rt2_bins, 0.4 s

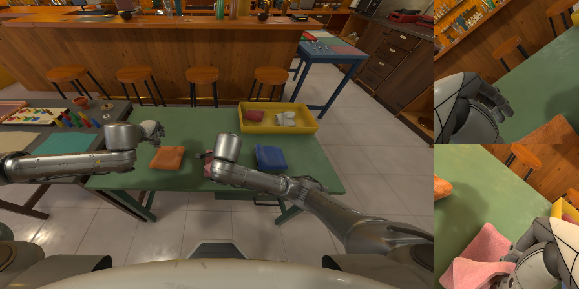R 480 -11 879, -9 0 -100, 100 1 -9, 4, tips 16 35 136, 25 54 136, 6 57 135, -11 51 131. L 559 255 933, 18 -1 -98, -98 1 -18, 42, tips 14 -22 134, 25 -79 135, 7 -80 135, -11 -80 131. Base. Head 0 50. Camera 131 3 1414, 64 0 -77, 0 -100 0

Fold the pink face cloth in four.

0 143 127 119 127 173 125 255 128 128 128 128 128 128 128 128 128 128 128 128 128 128 128 128 128 128 152 128 128 128 128 128 128 128 128 128 128 128 128 128 128 128 128 128
